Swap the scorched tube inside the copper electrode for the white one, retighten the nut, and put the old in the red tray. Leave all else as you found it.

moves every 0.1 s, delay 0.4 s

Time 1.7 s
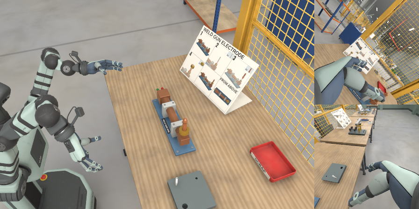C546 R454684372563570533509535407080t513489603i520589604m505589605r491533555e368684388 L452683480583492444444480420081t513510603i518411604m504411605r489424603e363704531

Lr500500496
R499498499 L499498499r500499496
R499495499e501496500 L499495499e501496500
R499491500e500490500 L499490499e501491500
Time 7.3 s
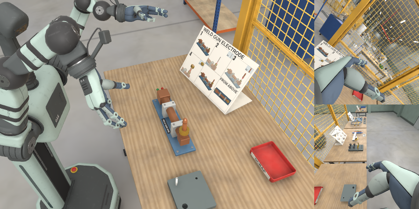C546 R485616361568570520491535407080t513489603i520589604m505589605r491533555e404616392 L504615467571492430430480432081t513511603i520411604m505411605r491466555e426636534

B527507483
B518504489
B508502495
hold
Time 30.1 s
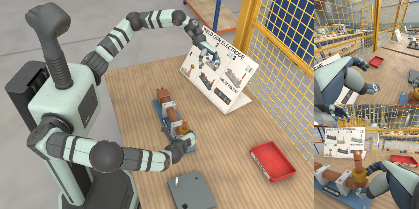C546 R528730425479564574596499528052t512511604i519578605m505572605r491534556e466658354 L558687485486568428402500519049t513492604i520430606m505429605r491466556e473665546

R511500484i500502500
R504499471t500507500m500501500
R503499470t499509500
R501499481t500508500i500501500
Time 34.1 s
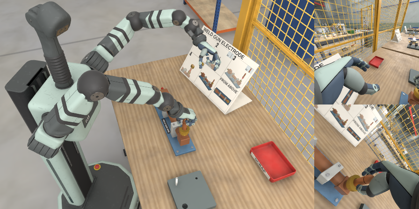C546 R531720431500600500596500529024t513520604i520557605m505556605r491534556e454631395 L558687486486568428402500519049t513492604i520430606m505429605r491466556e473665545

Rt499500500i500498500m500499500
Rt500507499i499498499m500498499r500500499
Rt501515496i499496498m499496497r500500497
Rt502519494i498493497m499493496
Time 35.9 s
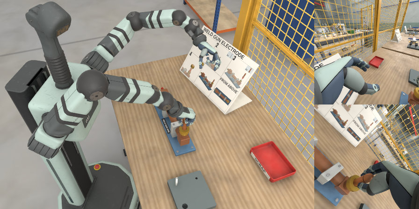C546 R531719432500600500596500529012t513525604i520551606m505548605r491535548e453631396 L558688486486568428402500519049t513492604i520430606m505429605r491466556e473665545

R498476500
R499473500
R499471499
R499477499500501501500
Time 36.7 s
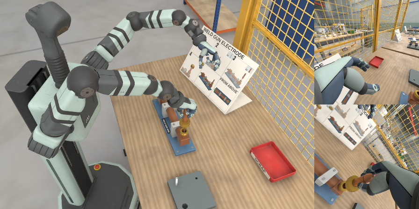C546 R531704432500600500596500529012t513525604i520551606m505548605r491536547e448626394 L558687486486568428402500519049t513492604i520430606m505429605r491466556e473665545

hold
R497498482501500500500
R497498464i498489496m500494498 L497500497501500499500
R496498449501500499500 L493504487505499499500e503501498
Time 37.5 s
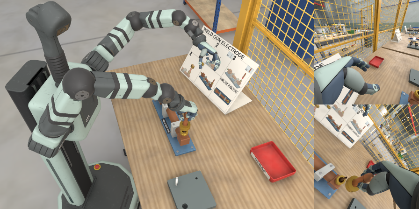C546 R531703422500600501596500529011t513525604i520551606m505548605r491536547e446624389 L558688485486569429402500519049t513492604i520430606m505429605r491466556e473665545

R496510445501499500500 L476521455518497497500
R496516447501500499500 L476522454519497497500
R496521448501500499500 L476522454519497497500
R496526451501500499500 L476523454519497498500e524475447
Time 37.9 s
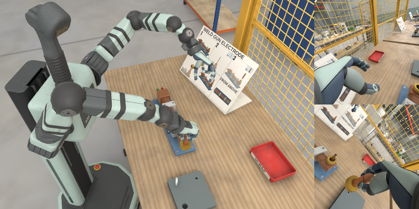C546 R530704398501600502596498529011t513525604i520551606m506547605r491536547e443623374 L551695472490582443401499516049t513492604i520430606m505429605r491466556e474662544

R497529453501500499500 L476523455519497498500e523477437
R497532459501500499500 L477522457518497498500e519480431
R497532467 L479520460517498497500
R497530479501500500500 L482517467514498498500
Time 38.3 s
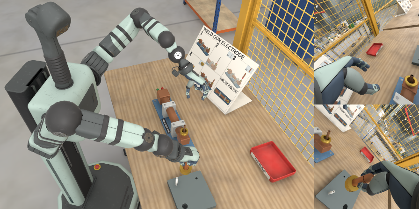C546 R529712376502600504596497529011t513525604i520551606m506547605r491536547e442627361 L542705453495594467401499511049t513492604i520430606m505429605r491466556e481652531

R498526491 L485514475511498499500
R499516498 L491508487506499499500e499496467
L496503497
hold
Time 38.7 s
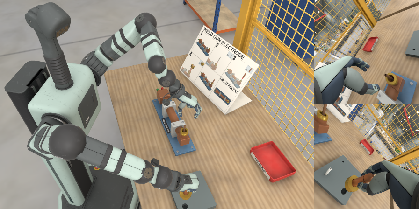C546 R528726359503600505596496529011t513525604i520551606m506547605r491536547e445635349 L533714436499600492400500507049t513492604i520430606m505429605r491466556e488644504

hold
L499499501500500500500
hold
hold
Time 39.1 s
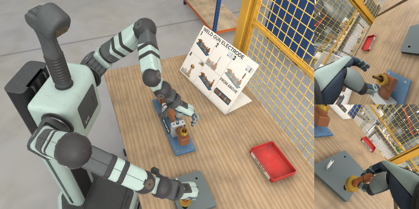C546 R528732357503600505596496529011t513525604i520551606m506547605r491536547e448640347 L530718430500600500400500506049t513492604i520430606m505429605r491466556e488641489

R499498502
hold
R499498502
hold
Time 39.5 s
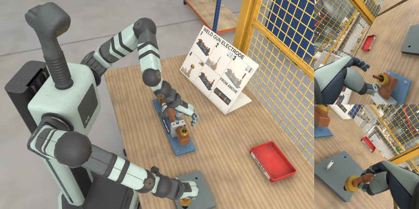C546 R528732357503600505596496529011t513525604i520551606m506547605r491536547e448640347 L531717431500600500400500506049t513492604i520430606m505429605r491466556e488641489

hold
R499508499499500498500
R499517498498500497500
R499519498498500498500
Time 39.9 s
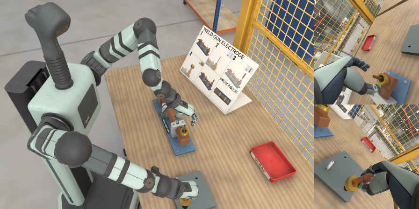C546 R528732358503600505596496529011t513525604i520551606m506547605r491536547e448640347 L530717431500600500400500506049t513492604i520430606m505429605r491466556e488641489

R500515499
R499510500
R499506501
R499504501
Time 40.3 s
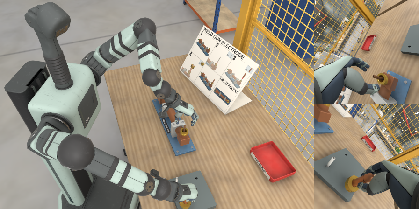C546 R528737357505600504596494529011t513525604i519551606m506547605r491536547e449642346 L530717431500600500400500506049t513492604i520430606m505429605r491466556e488641489

R499505501
R499505501
R499505501
R499503501
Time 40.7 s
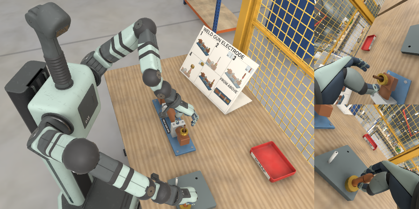C546 R528742356506600503595494529011t513525604i519551606m506547605r491536547e452645345 L531717431500600500400500506049t513492604i520430606m505429605r491466556e488641489

hold
R498499501
hold
R499500501t501511497i499492497m499496498 L499501501t500498500i500501500m500502500
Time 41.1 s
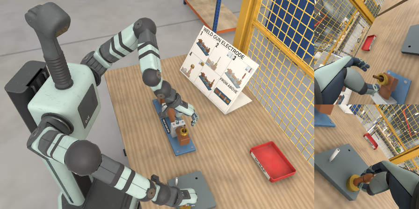C546 R528745356506600503595494529011t513525604i519551606m506547605r491536547e453647345 L531717431500600500400500506049t513492604i520430606m505429605r491466556e488641489

Rt500504499i500497499m500499499 L498508500t500495500i500505500m500505500
Rt500499500i500501500m500501500 L498516500t500491500i500508500m500508500
L499519500t500489500i500510500m500510500
Rt500499500i499501500m500501500 L500516500t500489500i500511500m500511500
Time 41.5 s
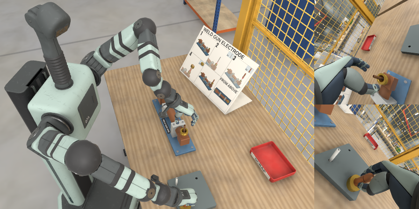C546 R528745356506600503595494529011t513525604i520551606m505547605r491536547e453647345 L531717431500600500400500506049t513492604i520430606m505429605r491466556e488641489

Rm500501500 L499509501t500490500i500508500m500511500
Rt500497500i500503500m500503500 Lt500497500i500506500m500505500
Rt500493500i500507500m500508500r500499502 Lt500497500i500504500m500504500
Rt500491500i500510500m500513500r500499504 Lt500498499i500503499m500502499
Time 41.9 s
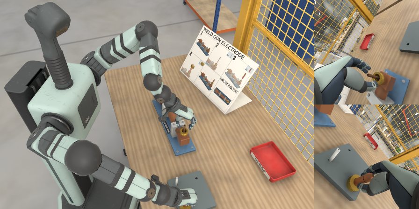C546 R528745356506600503595494529015t512523604i520552606m505548605r491536547e453647345 L530724430500600500400500506030t513482605i520439606m505439605r491466556e490644488

Rt500490500i500511499m500514500r500500505 Lt501487496i499507497m500507497r500500498
Rt500489500i500511499m500513500r500499505 Lt500498500i500501500m500501500r501500500
Ri501508500m500509500r500499504 Lt500495499i500502500m500502500r500500499
R499496501t500496500r500499503 Lt501490497i499505499m500504499r500500498
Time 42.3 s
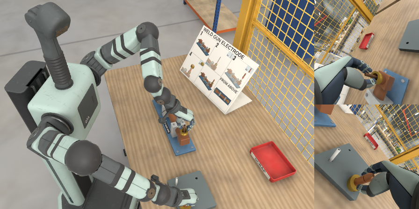C546 R528745356506600503595494529024t512518604i519557606m505554605r491535548e453647345 L530725430500600500400500506016t513476605i520447606m505447605r491466556e491645487

R498482501t501500500i500502500 Lt500503501i500498501m500498501r500500501
R497468505t500501500m500501500r500500501 Lt499506502
R493467520499500501500t500501500 Lt499507502i501495501
R488477536498500503500 Li501498500
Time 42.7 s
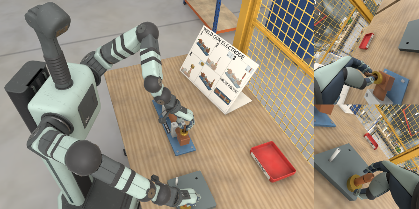C546 R528745356506600503595494529049t512507604i520570605m505569605r492534554e453647345 L530725430500600500400500506006t513469603i519450605m505450604r492466555e491645487

R486493543498500503500e501485522 Lt500501500
R486507542498500503500e508494520
R489515534e512501517
R492515525499500502500e513504513
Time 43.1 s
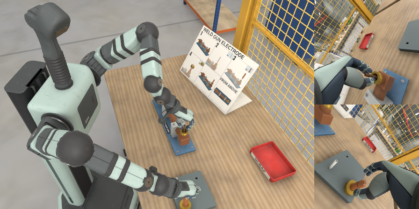C546 R526734361505600503595495529050t513508604i520571605m505570605r492534555e449640348 L530725430500600500400500506013t512474605i520448606m505448605r492466556e491645487

R495510513
R497503505
hold
hold
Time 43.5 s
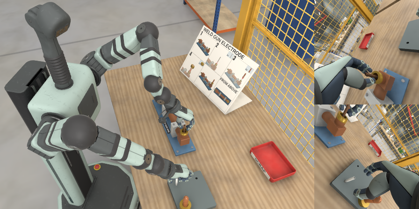C546 R522737377501600500596499529050t513508604i520571605m505570605r492534555e451636357 L530725431500600500400500506013t512474605i520447605m505448605r492466556e491645487

hold
hold
hold
L499499502
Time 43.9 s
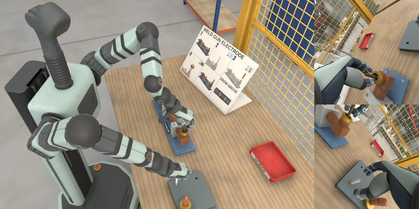C546 R521739380500600500596500529050t513508604i520571605m505570605r492534555e453636358 L530725430500600500400500506013t512474605i520447605m505448605r492466556e491645487

hold
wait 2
Lt500498500i500502500m500502500
Lt500495500i500505500m500505500
Lt500495500i500505500m500505500
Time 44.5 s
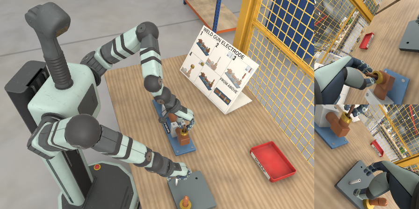C546 R521739379500600500596500529050t513508604i520571605m505570605r492534555e453636358 L530725431500600500400500506013t512474605i520447605m505448605r492466556e491645487

Lt500495500i500506500m500506500
Lt500495500i500506500m500506500
Lt500497500i499504500m500503500
Lt501496499i499502499m500500499r500500499
Lt501496498m500499499r500500498
Lt501493498i499505498m500503499r500500497
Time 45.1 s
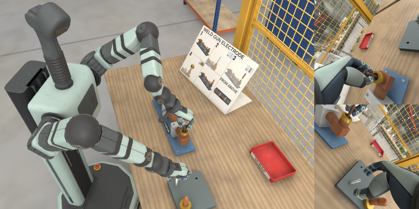C546 R521739379500600500596500529050t513508604i520571605m505570605r492534555e453636358 L530725431500600500400500506004t512469605i521452606m505453606r492466556e491645487

Lt501494499
hold
L499494501
L499488501
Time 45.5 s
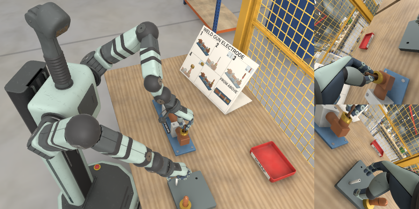C546 R521739379500600500596500529050t513508604i520571605m505570605r492534555e453636358 L530725431500600500400500506001t512468605i521453606m505456605r492466555e491645487

L499484500r500499499
L499481500
L499476501
L499474501
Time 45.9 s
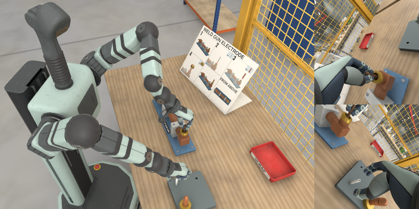C546 R521739379500600500596500529050t513508604i520571605m505570605r492534555e453636358 L530725431500600500400500506000t512467605i521454606m505459605r492466553e491644488

L499482500
Lt503495498
L499499501
hold
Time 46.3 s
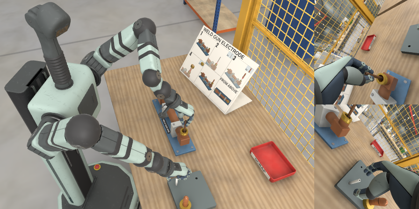C546 R521739379500600500596500529050t513508604i520571605m505570605r492534555e453636358 L530717431500600500400500506000t512467605i521454606m505459605r492465552e488641489

R499501501t500502500i500498500m500498500 L502499501
R499507502t500506500i500495500m500495500 L515497501495499500500
R499515503t500509500i500491500m500492500 L530494500490499501500
R500518502t500511500i500490500m500490500 L544492502487498501500
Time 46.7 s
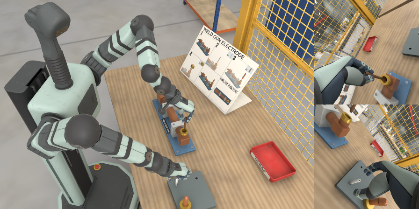C546 R521739379500600500596500529050t513508604i520571605m505570605r492534555e453636358 L530712431500600500400500506000t512467605i521454606m505459605r492465552e486639489

R500516502t500511500i500489500m500489500 L551491503485498500500
R499509501t500510500i500490500m500490500 L554491506483498500500
Rt500503500i500495500m500495500 L555492510482498500500
Rt500503500i500496500m500497500 L555493515481498499500
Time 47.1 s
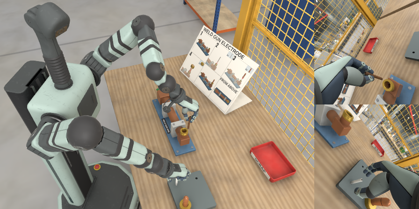C546 R521742380500600500596500529040t513513604i520566605m505566605r492534555e455638358 L537711430500600493400500505000t512467605i521454606m505459605r492465552e488641492

Rt500501499m500498499 L554495519481498499500
R499500500t501512496i499493498m500493497r500500499 L553497523482498500500
Rt500501500i500499500m500499500r500500501 L552499526482498500500
Rt500504500i500498500m500499500r501500500 L548500528482498499500
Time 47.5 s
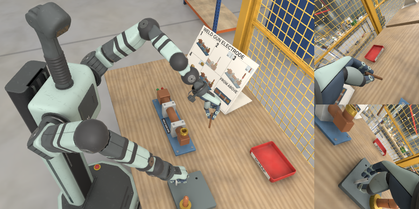C546 R521747380500600500596500529017t513524604i520554605m505554605r492534555e457641358 L560708432499596471400499502000t512467605i521454606m505459605r492465552e492648499

R499499500t501510496i499495498m499495498r500500498 L543501529484498499500
Rt500498501i500502500m500502501r500500501 L536501527486498500500
Ri501504501r500500501 L528501522489498500500
Rt499492503i501505502m501505502 L515500512494499499500
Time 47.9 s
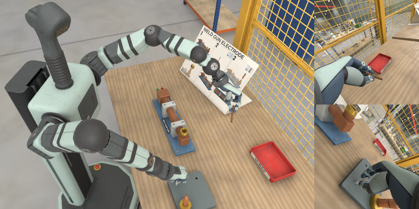C546 R521747380500600500596500529006t513530603i519549604m505549604r492534555e457641358 L583706441500585447400500499000t512467605i521454606m505459605r492465552e497659503

Rt500497501i501502501m500502501 L503499504
Rt500499500
hold
L497499500
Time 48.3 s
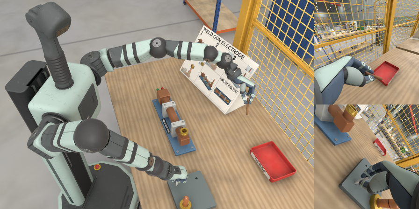C546 R521747380500600500596500529008t513529604i519551605m505551605r492534555e457641358 L599707452501572431400499497000t512467605i521454606m505459605r492465552e502672497

hold
hold
Rt500503500i500495499m500496499
Rt500505500i500493499m500494499
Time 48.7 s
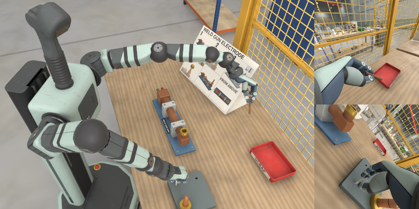C546 R521747380500600500596500529014t513526604i520553606m505553606r492534556e457641358 L600706452502571430400500497000t512467605i521454606m505459605r492465552e502674495

hold
Rt500504500i499495500m500495500
Rt500504500i499496500m500496500
Rt500501500i500496500m500496500
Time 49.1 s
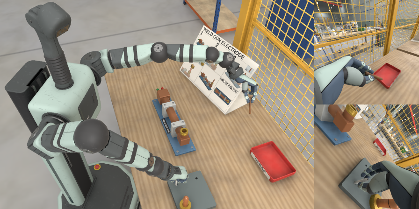C546 R521747380500600500596500529012t513527604i520552606m505552606r492534556e457641358 L601707452502571430400500497000t512467605i521454606m505459605r492465552e502674495

Rt500503499i500499500m500499500
Rt500504498m500500499r500500498
R499497500t500506498i499498499m500498499
R499492500r500500497
